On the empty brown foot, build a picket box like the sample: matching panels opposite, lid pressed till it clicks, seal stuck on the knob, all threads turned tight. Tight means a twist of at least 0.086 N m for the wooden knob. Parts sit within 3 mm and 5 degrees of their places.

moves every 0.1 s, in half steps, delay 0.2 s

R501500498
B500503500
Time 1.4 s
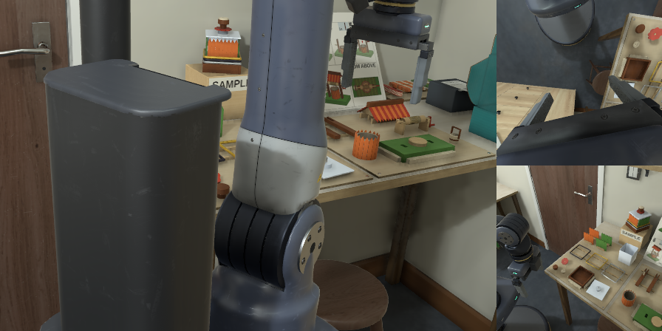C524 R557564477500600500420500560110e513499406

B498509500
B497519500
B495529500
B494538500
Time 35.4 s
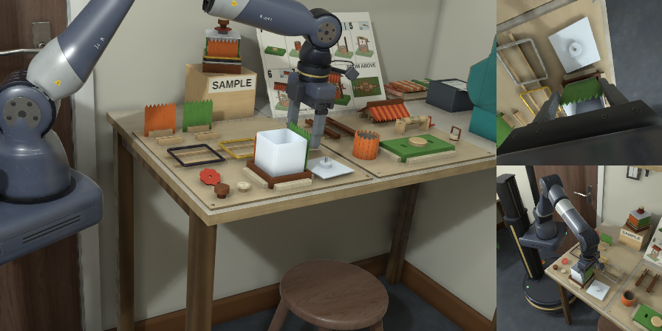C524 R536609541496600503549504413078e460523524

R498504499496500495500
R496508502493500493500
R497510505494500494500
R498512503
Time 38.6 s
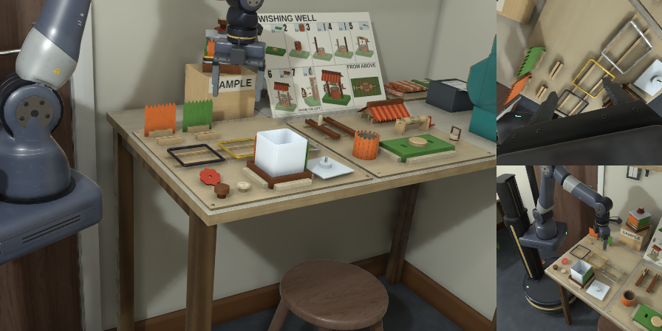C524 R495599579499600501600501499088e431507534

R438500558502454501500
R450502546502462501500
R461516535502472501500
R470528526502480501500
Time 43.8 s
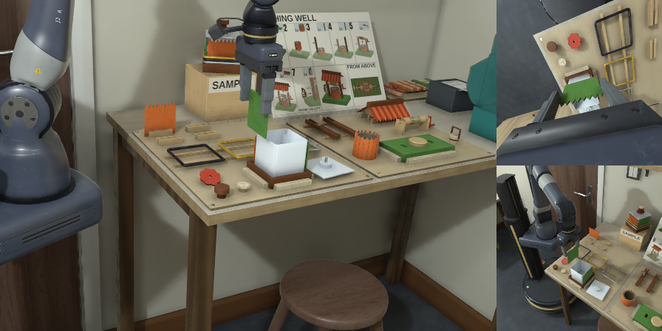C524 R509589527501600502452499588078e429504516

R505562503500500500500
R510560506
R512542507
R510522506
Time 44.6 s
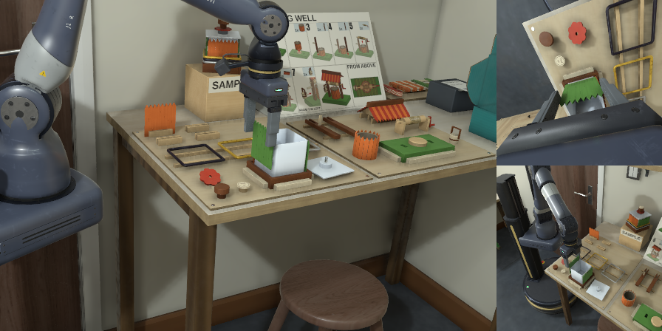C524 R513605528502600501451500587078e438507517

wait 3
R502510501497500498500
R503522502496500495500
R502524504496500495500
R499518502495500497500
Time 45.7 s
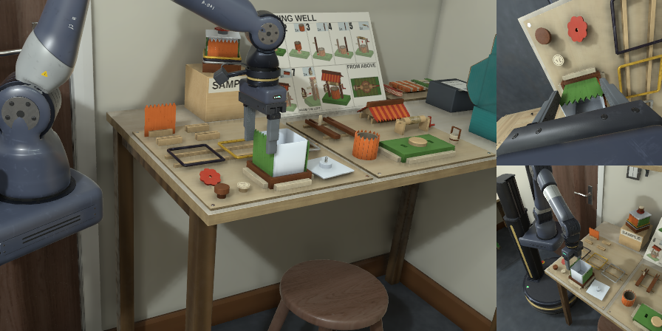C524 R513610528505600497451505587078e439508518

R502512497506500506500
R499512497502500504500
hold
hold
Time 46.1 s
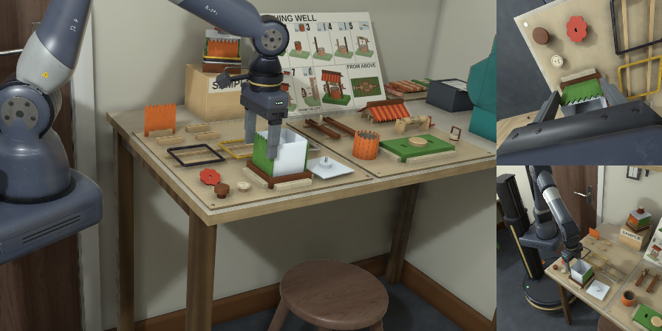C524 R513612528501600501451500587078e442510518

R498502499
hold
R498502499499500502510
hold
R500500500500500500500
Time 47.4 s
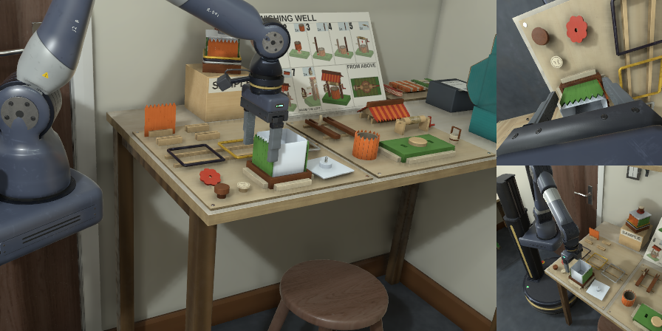C524 R513611528501600501451500587088e441509518

R485450512500490500500
R473470523500480500500
R456488541500466500500
R439500556500454500500
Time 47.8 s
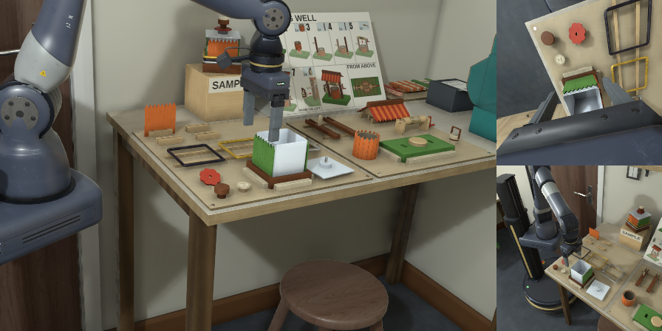C524 R511600530501600501446500584088e434506518

R428504566500446500500
R423506570502442501500
R421506573502440501500
R425506571502440501500
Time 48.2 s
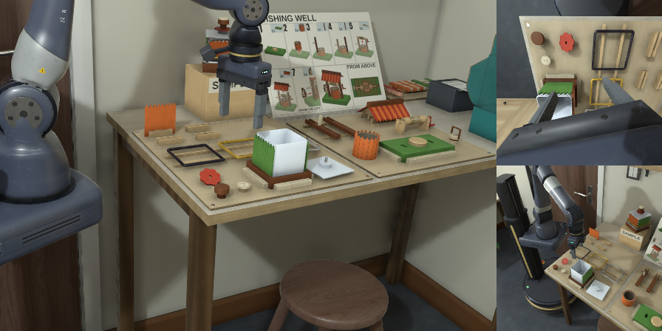C524 R498600542501600501420500560088e425503520

R421508573502438501500
R422508571502440501500
R422506571502440501500
R422506571502440501500
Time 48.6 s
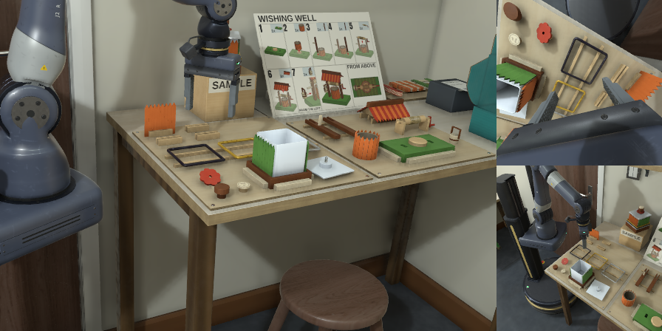C524 R481602558500600501402500519088e417501522

R426506569502442501500
R429506564502446501500
R440506554502454501500
R454504542502464501500
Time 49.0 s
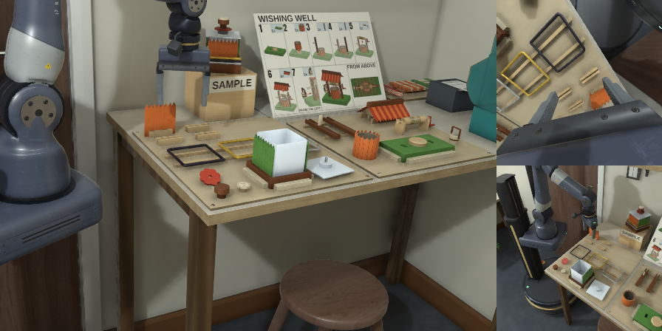C524 R464604573499600501403500474088e412501524

R469504530502476501500
R482502517502486501500
R493500507502494501500
hold
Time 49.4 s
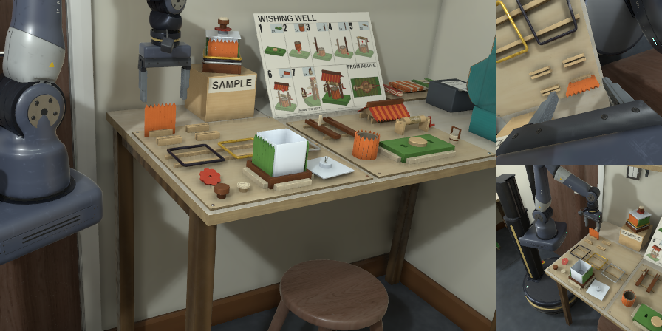C524 R455605582499600501412500452088e411501526

hold
hold
hold
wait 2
R501510498
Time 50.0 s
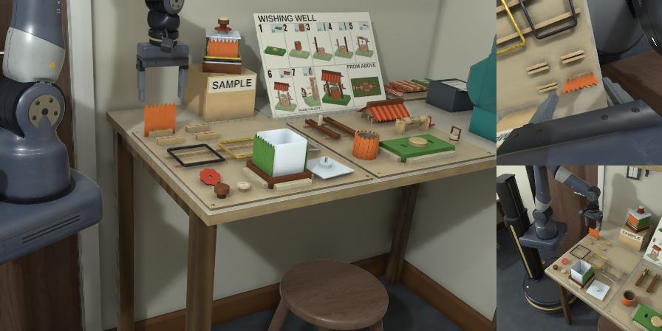C524 R455605582499600502413500451088e411501526

R503522499501500498500
R502534501
R500538500
R500532500
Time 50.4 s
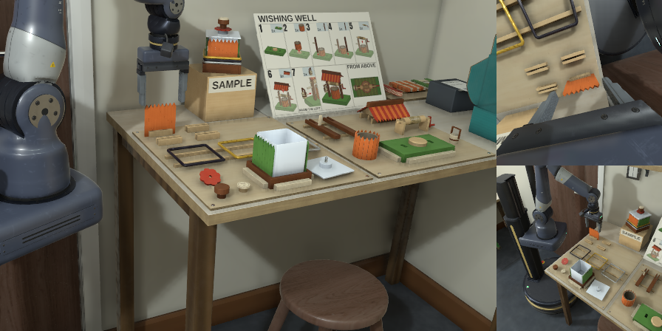C524 R455609583499600502413501451088e413502528

R500522500
R498514499
R499506497
hold
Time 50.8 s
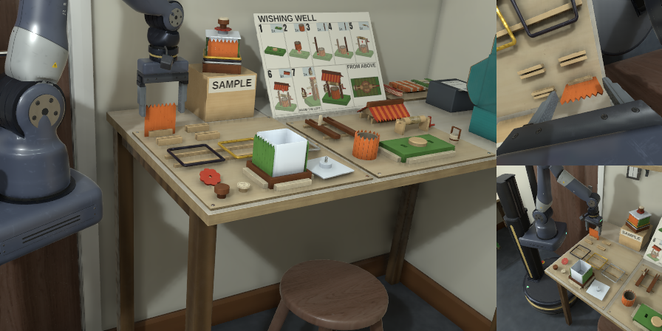C524 R455615583499600502413501451088e415502530

hold
R500498500500500500481
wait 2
R501500498
hold
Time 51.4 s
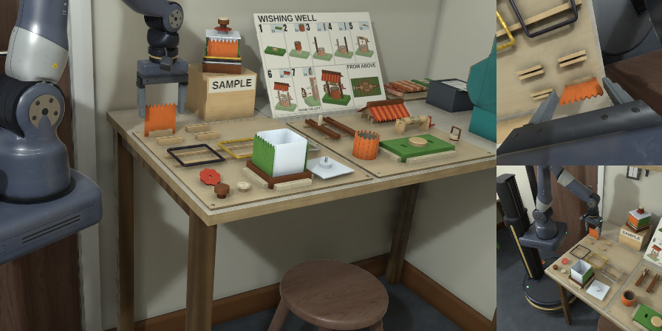C524 R455615583499600502413501451088e415503530

hold
hold
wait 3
R500488500
R501474498
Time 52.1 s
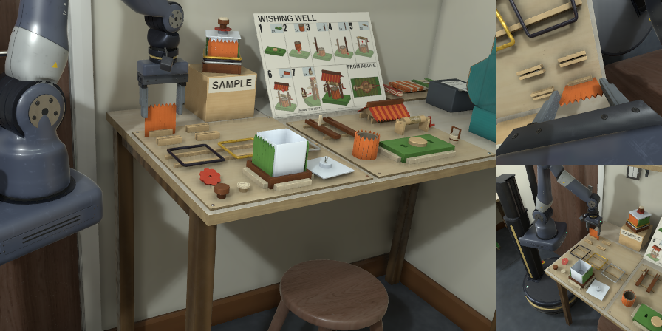C524 R455615583499600502413500451078e415503530

R502462497
R506458494
R521462482
R539472468
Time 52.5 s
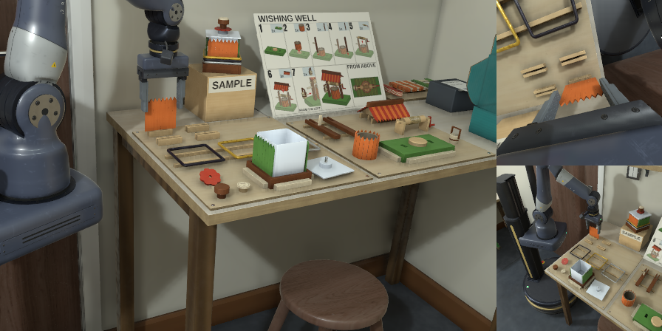C524 R455609582499600502413501451078e412501527

R560476450
R577474438
R582472434
R583472432
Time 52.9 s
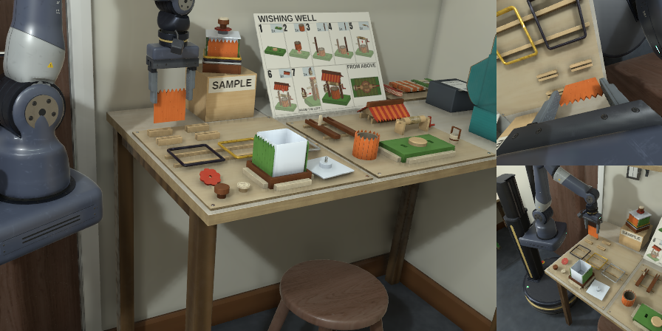C524 R465602574499600503413500451078e413501523

R584474430
R587474430
R586472431
R583472432
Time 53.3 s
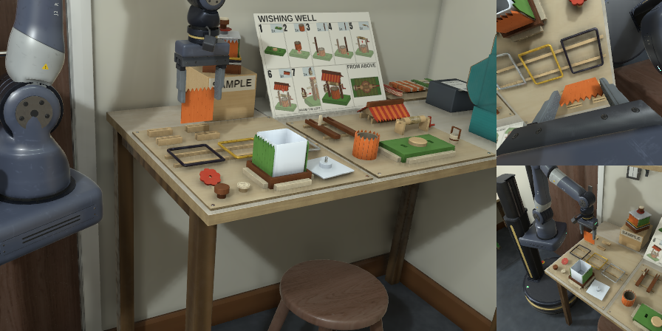C524 R483596560499600503413500451078e418502521

R586472431
R585476433
R583482432
R587488430
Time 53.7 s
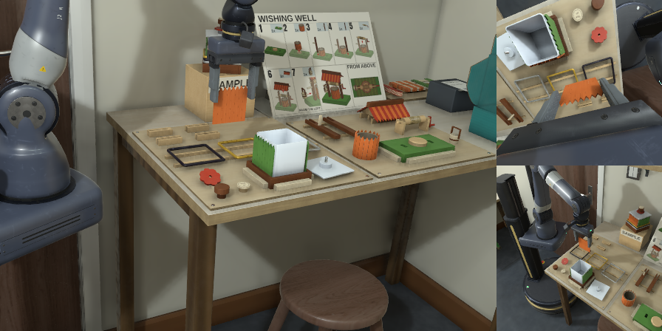C524 R502590545499600502413500451078e428504520

R587494430
R584500430500500500500
R573500440
R560500450
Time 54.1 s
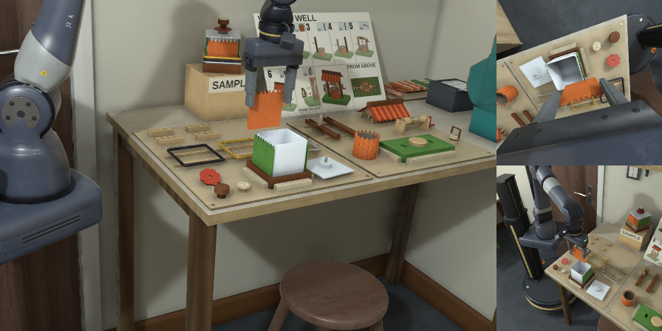C524 R520588530499600502413500451078e442510517

R540502466
R526510478
R511530490
R501550498
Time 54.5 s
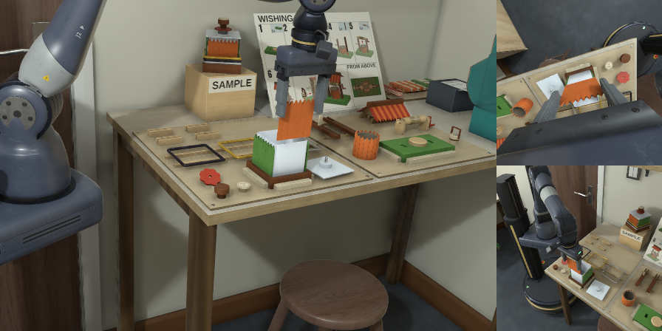C524 R532589520499600502413500451078e450514514

R496562507
R494562510
R491542514
R490522512
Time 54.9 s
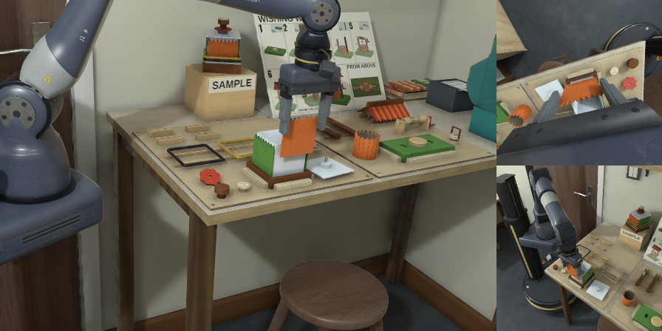C524 R532600520499600502413500451078e453516515

R493508507
hold
hold
hold
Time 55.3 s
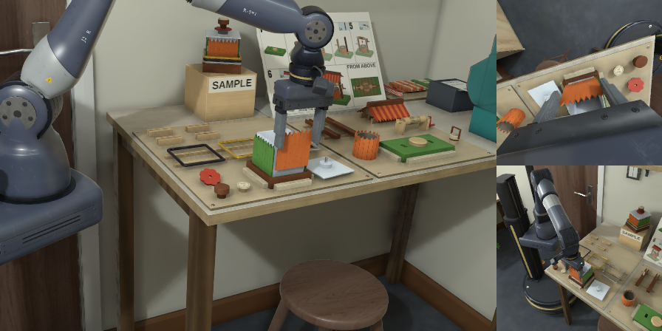C524 R531605522499600502413500451078e453516516

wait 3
R496510502500500496500
R494522506500500493500
R492522505500500493500
R494516501500500496500
R496510500
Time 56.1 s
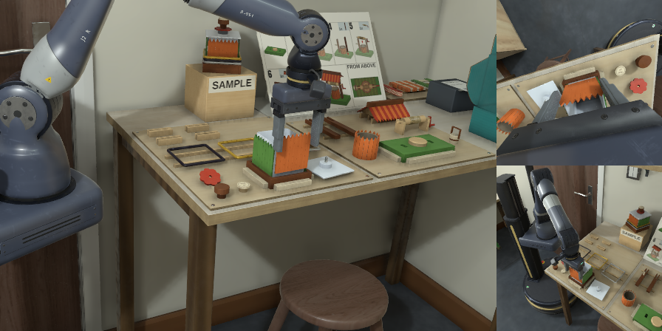C524 R531608523502600502413503451078e452516516

R495506497
R498506499496500502500
R502510501493500507500
R503512502494500506500
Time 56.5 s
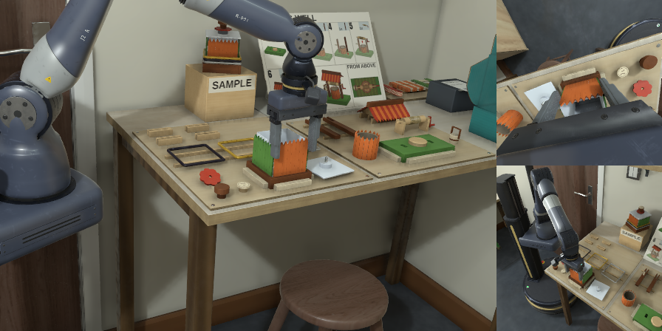C524 R530610523504600502413504451078e452516516

R502512501
R500506500498500499500
hold
hold
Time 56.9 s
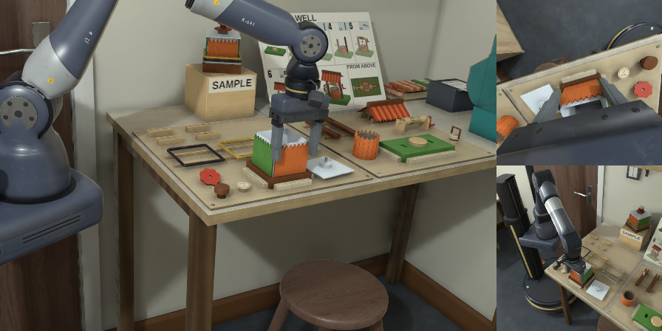C524 R531612523501600499413500451078e455517517

R500502500500500500510
hold
hold
hold
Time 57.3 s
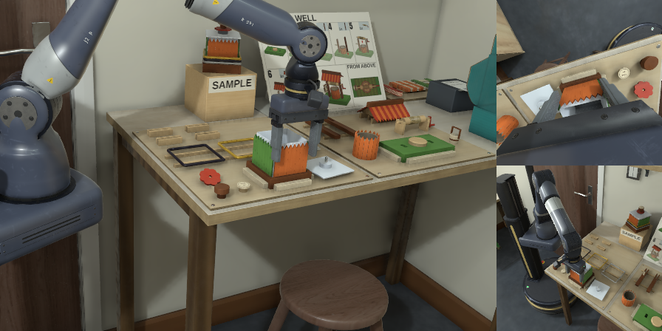C524 R531613523501600499413500451087e455518517

R498498499
hold
hold
R498486499
R500470500
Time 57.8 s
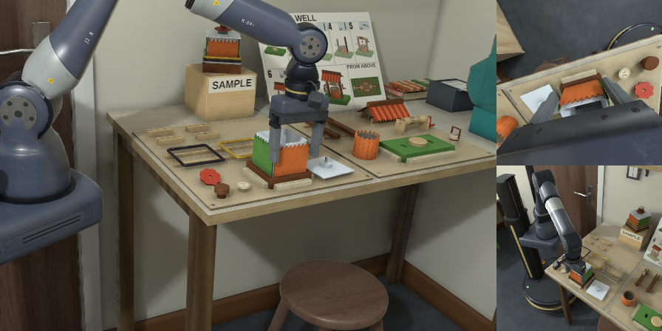C524 R531613523501600498413500451088e455517517

R499450502
R498442506500500500522
R500450519
R502468539
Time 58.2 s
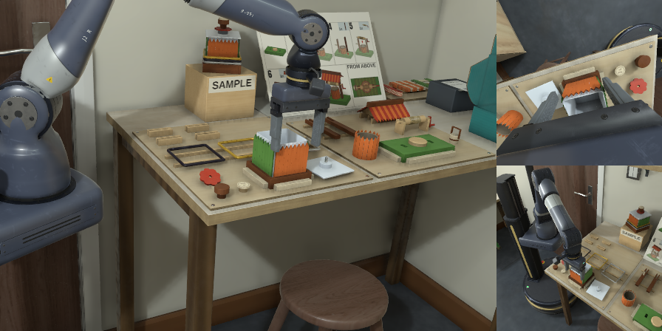C524 R531604524501600498413500451094e452515517

R503490566502502501500
R507502587
R508508600500504500500
R507510606500504500500
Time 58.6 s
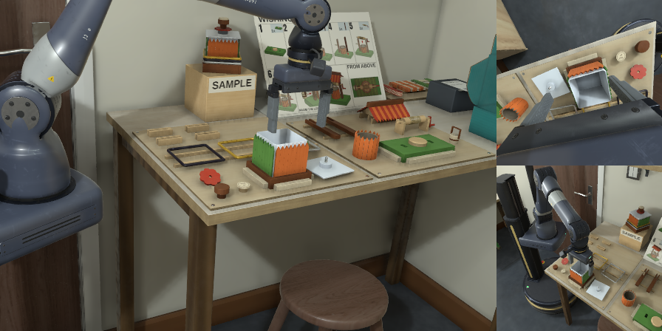C524 R532600537501600499413500451110e452516522

R505520605
R505532598502502501500
R504548590
R505558579503502499500
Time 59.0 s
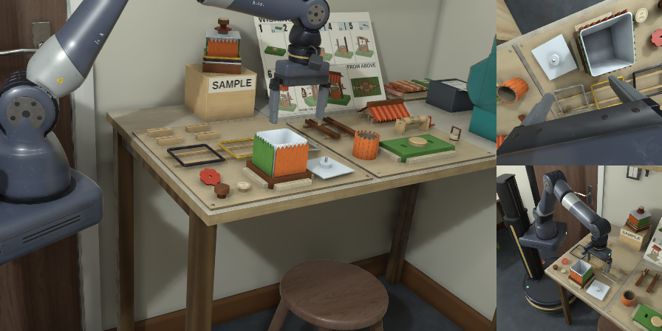C524 R533605559500600499411499454110e457522533

R505556567
R503542552501502498500
R499528535
R499516521
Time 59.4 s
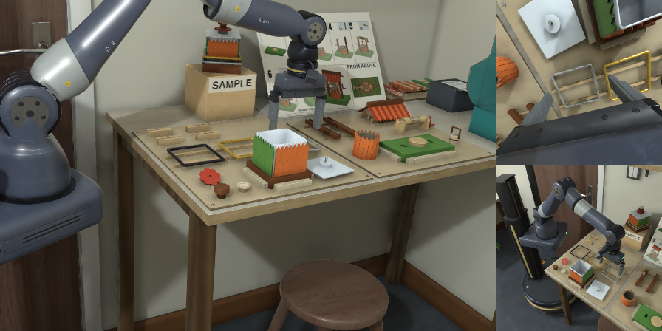C524 R535616574500600499411500455110e462530541

R499508509502500501500
hold
R499498497
hold
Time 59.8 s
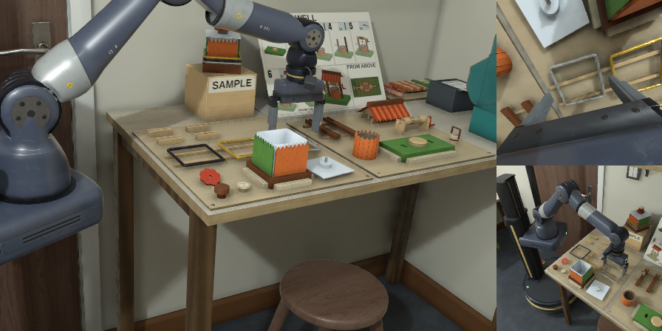C524 R535619577500600500411500455110e463532543

hold
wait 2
R498506499
R500514500
R500522500
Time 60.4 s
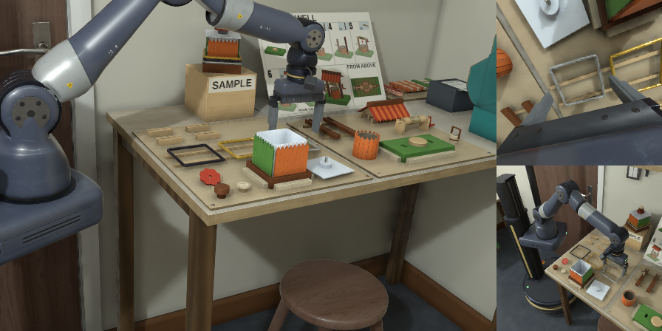C524 R535619577500600500411500455110e463532543

R500528500
R498522499
R498514499
R499506497
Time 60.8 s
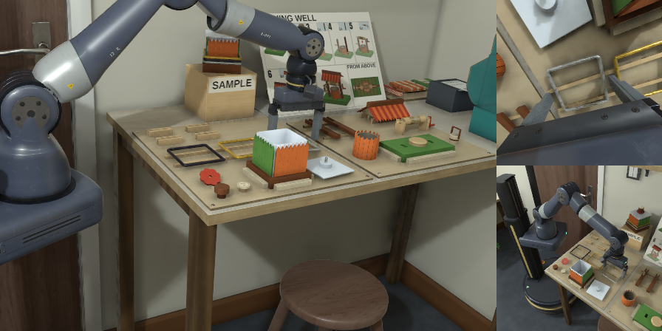C524 R535625577500600500411500455110e465534543

R499504497
R498500499
hold
R498498499500500500481
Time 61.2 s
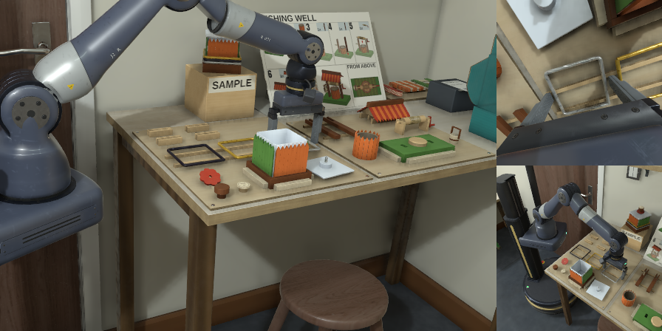C524 R535626577500600500411500455110e465534543

hold
hold
hold
hold
